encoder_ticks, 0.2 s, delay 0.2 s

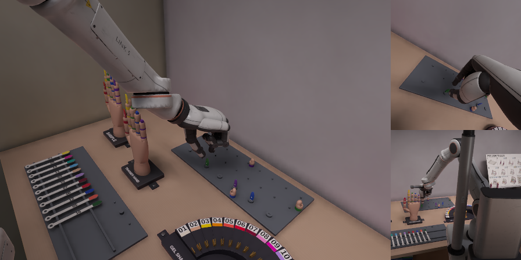R joints -34 36 106 -108 23 116, 661 342 78, 15 2 -99, 98 13 15, 3, tips 22 49 177, 23 84 178, 9 62 106, -14 57 94, -31 56 85. Torso joints 519. Base. Camera 372 -213 548, 34 77 -54, 92 -40 2
1656,2457,3249,825,2304,3370,3,22,49,177,23,84,178,9,62,106,-14,57,94,-31,56,85,519,0,0,2048

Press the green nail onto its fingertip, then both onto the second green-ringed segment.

1658,2480,3248,754,2306,3445,3,22,49,177,23,84,178,9,62,105,-15,57,94,-30,56,85,519,0,0,2048
